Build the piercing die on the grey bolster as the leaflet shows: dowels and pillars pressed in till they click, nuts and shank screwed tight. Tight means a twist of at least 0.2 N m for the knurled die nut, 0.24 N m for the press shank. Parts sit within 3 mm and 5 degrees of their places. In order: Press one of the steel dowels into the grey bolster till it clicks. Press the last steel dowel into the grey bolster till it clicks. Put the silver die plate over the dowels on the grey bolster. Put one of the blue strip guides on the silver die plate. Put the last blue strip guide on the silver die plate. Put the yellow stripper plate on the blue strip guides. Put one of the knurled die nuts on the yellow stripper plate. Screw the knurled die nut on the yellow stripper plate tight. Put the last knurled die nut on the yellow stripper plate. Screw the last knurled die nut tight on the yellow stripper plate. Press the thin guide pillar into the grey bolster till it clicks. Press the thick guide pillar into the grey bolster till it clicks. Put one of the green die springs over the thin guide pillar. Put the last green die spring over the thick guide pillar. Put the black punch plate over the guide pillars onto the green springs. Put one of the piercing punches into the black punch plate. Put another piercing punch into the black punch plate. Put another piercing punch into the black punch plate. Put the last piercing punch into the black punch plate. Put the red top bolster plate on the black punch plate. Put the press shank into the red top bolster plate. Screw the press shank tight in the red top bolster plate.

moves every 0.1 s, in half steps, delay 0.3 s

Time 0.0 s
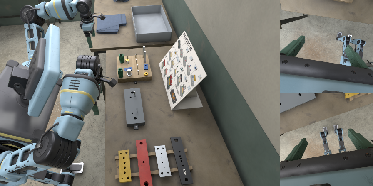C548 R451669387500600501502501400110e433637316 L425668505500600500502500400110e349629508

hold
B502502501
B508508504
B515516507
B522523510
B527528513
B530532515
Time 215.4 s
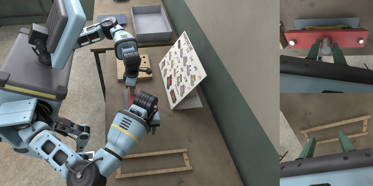C548 R502690359500600500599500510060e457653300 L486697428500600500496500400034e456642500

L500500500500380500500e494480500
L500500500499382498500
L500500500499390498500
L500500500500430500500
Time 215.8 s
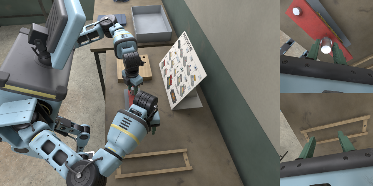C548 R502690359500600500599500510060e456653300 L486697428500600500574500433034e455639499

L501498502500474500500
hold
L500500500
hold
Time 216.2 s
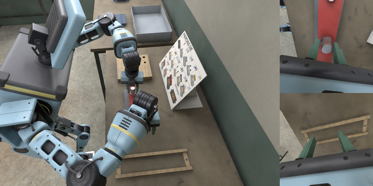C548 R502690359500600500599500510060e456653300 L486697428500600500600500500034e454636499

hold
hold
L500502500
hold
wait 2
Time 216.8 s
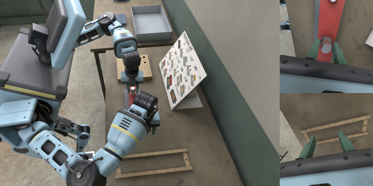C548 R502690359500600500599500510060e456653300 L486697428501600500600499502034e454636499

L500500500500548500466e503506497
L500500500500598500500
L500502500500616500500e504516502
L503502500500618500500
L503502500500618500500
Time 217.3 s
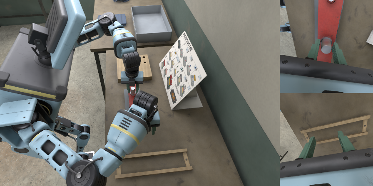C548 R502690359500600500599500510060e456653300 L486697428501600500599499488027e455636499

L503502500500618500500e504514499
L503502500500620500500
L504502499501620502500
L504502499501618502500e503512497
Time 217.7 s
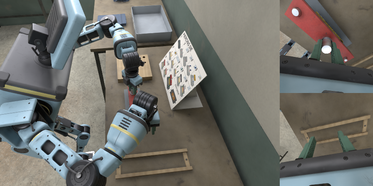C548 R502690359500600500599500510060e457653300 L485697428501600500555499417024e455641500

L503502497500618500500
L503502497500620500500
L503502497501620502500e505514493
L502502496501620502500
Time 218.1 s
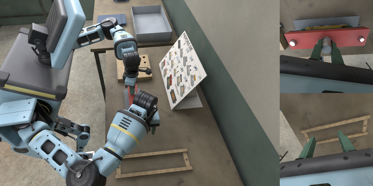C548 R502690360500600500599500511060e457653300 L485697428500600499471500404024e456643500

L502502496500620500500e503508495
L502502496500618500500
L502502496500618500500
L500502494500620500500e502506496
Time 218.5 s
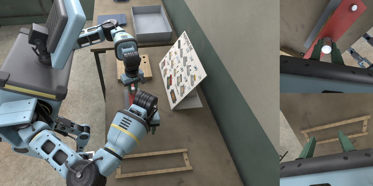C548 R502690360500600500599500511060e457654300 L486697429500600499408500461024e457647500

L500502494501620502500
L499502496501620502500
L499502496500620500500e503510495
L499502496501620502500
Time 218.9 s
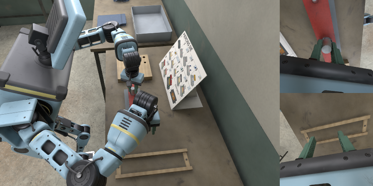C548 R502690360500600500599500510060e457653300 L486697429501600499411501546024e457648500

L497502497501618502500
L497502497501620502500e502506496
L497502497501620502500
L497502500501620502500e502504496
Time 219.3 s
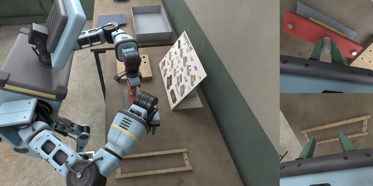C548 R502690359500600500599500510060e456653300 L486697428501600500479501598024e457650500

L497502500501610502500
L497502500501570502500
hold
hold
